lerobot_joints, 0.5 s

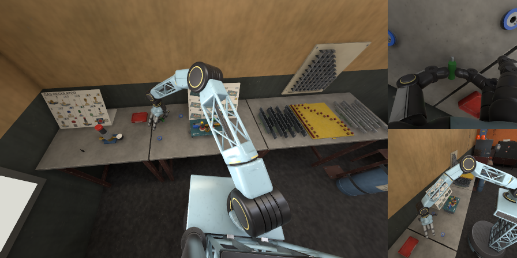R joints -22 66 33 74 -40 51 -76, 681 527 898, 0 0 -100, -77 64 0, 10, tips 0 -18 158, 30 107 170, 0 15 160, -30 109 169. Torso joints 629. Base. Camera 12 210 1768, 56 4 -83, 7 -100 0
{"j1.pos": -21.8, "j2.pos": 66.2, "j3.pos": 32.9, "j4.pos": 73.9, "j5.pos": -39.5, "j6.pos": 51.2, "j7.pos": -76.4, "grip.pos": 7, "thumb_x.pos": 0.0, "thumb_y.pos": -18.3, "thumb_z.pos": 157.7, "index_x.pos": 30.3, "index_y.pos": 106.7, "index_z.pos": 169.9, "middle_x.pos": 0.0, "middle_y.pos": 14.9, "middle_z.pos": 159.9, "ring_x.pos": -30.3, "ring_y.pos": 109.5, "ring_z.pos": 169.1, "t1.pos": 628.8, "forward.pos": 0.0, "left.pos": 0.0, "turn_left.pos": 0.0}

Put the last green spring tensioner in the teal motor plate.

{"j1.pos": -12.3, "j2.pos": 54.9, "j3.pos": 29.0, "j4.pos": 91.8, "j5.pos": -35.4, "j6.pos": 42.7, "j7.pos": -62.6, "grip.pos": 0, "thumb_x.pos": 0.0, "thumb_y.pos": -10.9, "thumb_z.pos": 154.2, "index_x.pos": 30.3, "index_y.pos": 95.7, "index_z.pos": 175.6, "middle_x.pos": 0.0, "middle_y.pos": 3.3, "middle_z.pos": 154.4, "ring_x.pos": -30.3, "ring_y.pos": 101.3, "ring_z.pos": 173.9, "t1.pos": 629.3, "forward.pos": 0.0, "left.pos": 0.0, "turn_left.pos": 0.0}
